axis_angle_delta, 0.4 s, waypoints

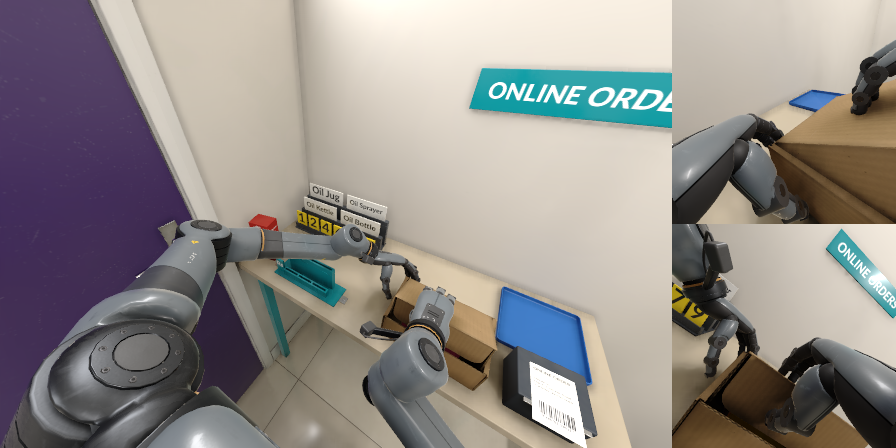R 482 9 129, 46 -5 -89, 88 -10 46, 48, tips 17 14 124, 26 79 124, 6 80 125, -15 78 121. L 580 82 61, -21 -49 -85, -82 56 -12, 78, tips 17 1 123, 28 -93 124, 6 -94 125, -17 -94 121. Base. Camera 125 44 611, 69 40 -60, 50 -87 0

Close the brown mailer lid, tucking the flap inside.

right position: -0.1 0.0 -0.6; rotation: -0.13 -0.99 0.01 1.7; gripper: 3.2; thumb: 0.0 0.8 -0.1; index: 0.0 -0.4 0.0; middle: 0.0 -0.2 0.0; ring: 0.0 -0.2 0.0
left position: 0.0 0.0 0.0; rotation: -0.14 -0.10 -0.99 0.3; gripper: 7.7; thumb: 0.0 0.1 0.1; index: 0.0 0.2 0.1; middle: 0.0 0.0 0.0; ring: 0.0 0.0 0.0
base: 0.0 0.0 -0.1
